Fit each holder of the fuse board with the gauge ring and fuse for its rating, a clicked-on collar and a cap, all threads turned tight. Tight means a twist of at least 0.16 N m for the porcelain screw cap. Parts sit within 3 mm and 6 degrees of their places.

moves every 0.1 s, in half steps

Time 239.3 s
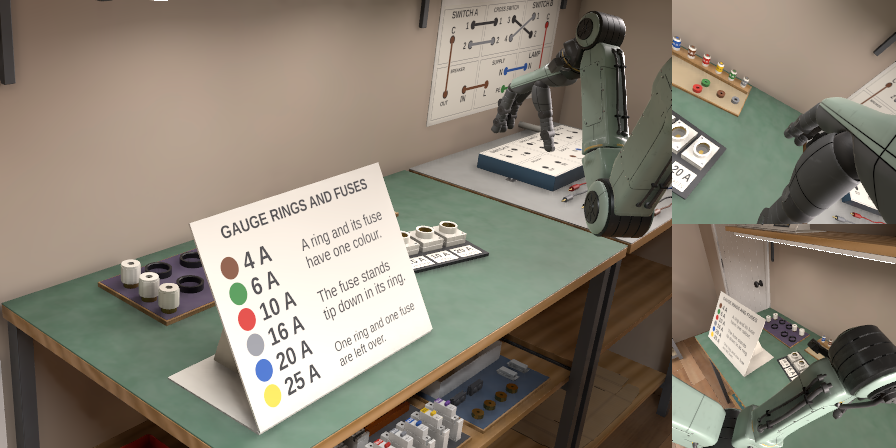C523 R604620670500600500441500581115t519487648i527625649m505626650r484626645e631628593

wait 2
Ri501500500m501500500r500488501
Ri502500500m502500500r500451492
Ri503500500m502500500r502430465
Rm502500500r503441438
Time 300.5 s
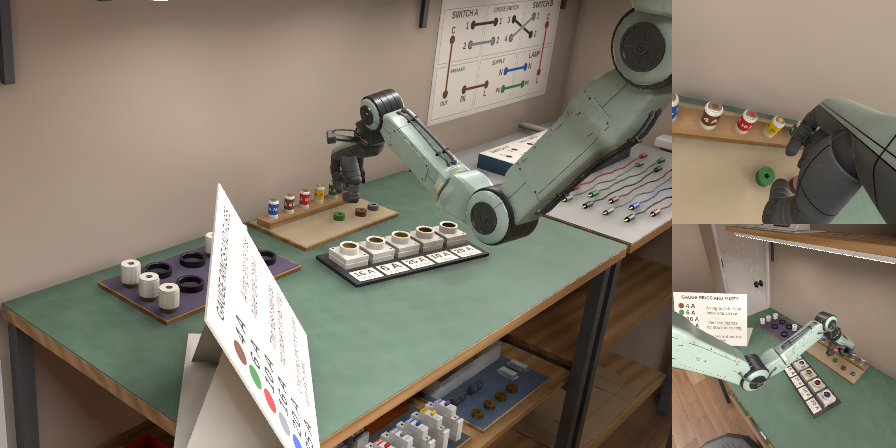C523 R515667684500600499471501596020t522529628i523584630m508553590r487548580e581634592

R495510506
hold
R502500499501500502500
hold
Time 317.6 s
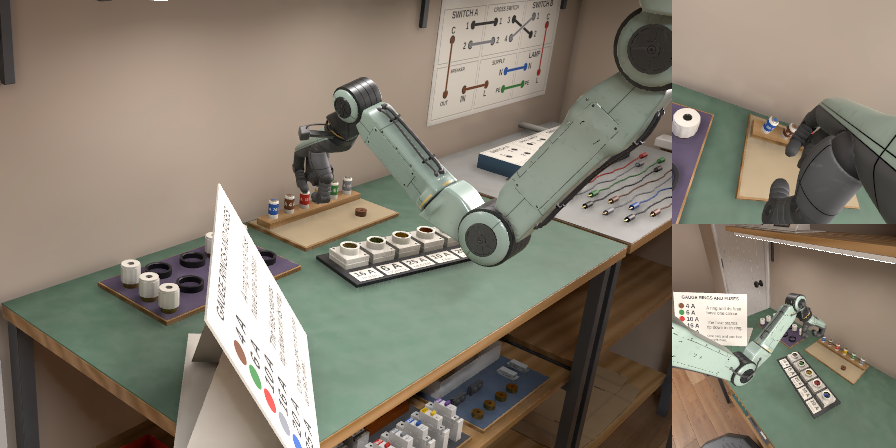C523 R498655650501600499456501590020t522529628i523583630m508552590r487549580e576637578

hold
hold
hold
Rt500499502i500501503m500500501
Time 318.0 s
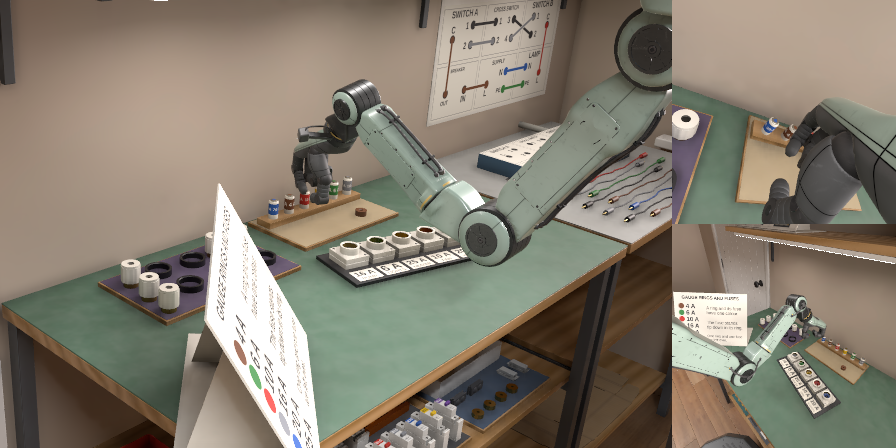C523 R497656650500600500456500590020t522529629i523583631m508552590r487549580e576637578

Rt500493510i500510512m499501513
Rt500479519i501525519m498517541
Rt501468517i505535514m499544554
Rt498467508i507525506m501568542
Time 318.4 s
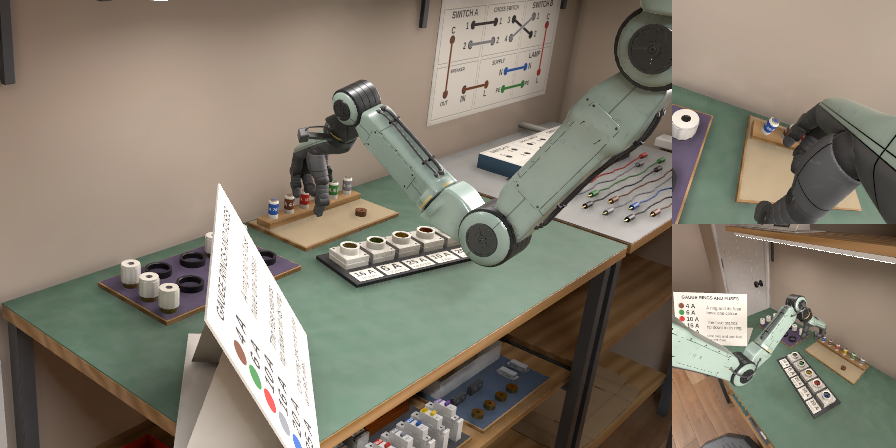C523 R497656650500600500456500590062t523508647i524610650m506568631r487549580e576637578

Rt497479501i507511501m502548520
Rt497490498i504506499m501530502
Rm501512499
Rm500508499
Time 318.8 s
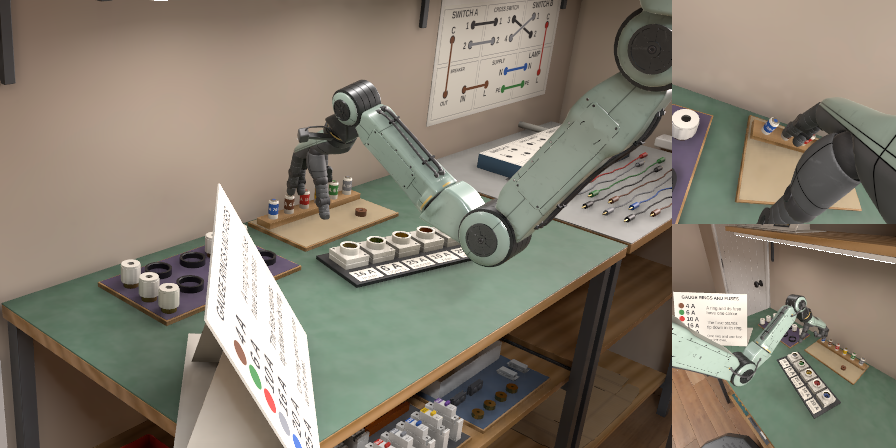C523 R497656650500600500456500590115t520487648i531625649m508624650r487549580e576637578

hold
R498498501t500505501i500496501m500494500
R497496502t500509501i500493501m500490500
R495494504500502500500t500511501i500490500m500488500
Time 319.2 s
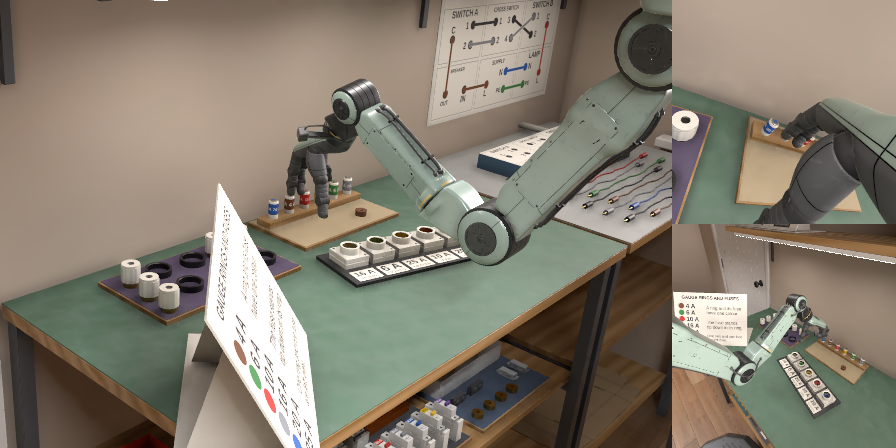C523 R497655650500600500456500590105t520494648i530619650m508618650r487549580e576637579

R495494506t500511500i500490499m500489500
R495494506t500510500i500490499m500489500
R495492506t500510500i500490500m500489500
R494492505t500511500i500490500m500489500
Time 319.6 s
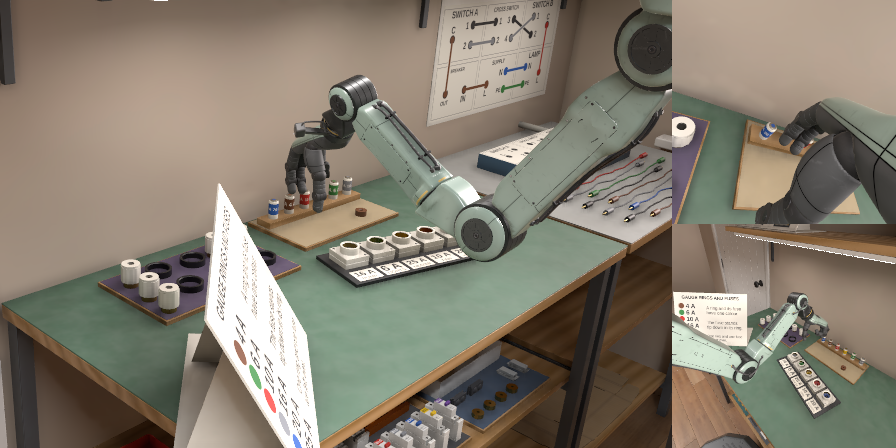C523 R496654652500600500457500590079t520507649i530606650m508604650r487549580e574636580

R492494506t500511500i500490500m500489500
R490496510500502500500t500511500i500490500m500489500
R486498515t500511500i500489500m500489500
R484498519500502500500t500510500i500489500m500489500
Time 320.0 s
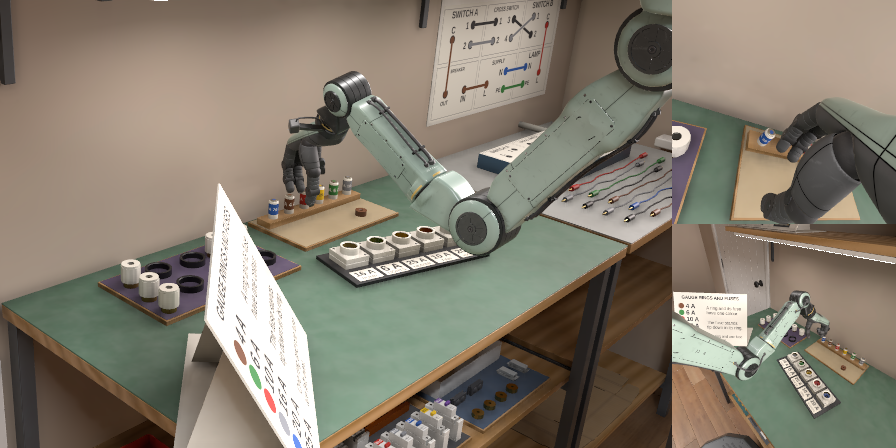C523 R493653654500600500458500591051t520521649i530592650m508589650r487549580e572634582

R484498519500504500500t500509500i500489500m500489500
R483496517t500509500i500490500m500495500
R483496517501502502500t500507500i500496500m500496500
R483498517t500503500i500496500
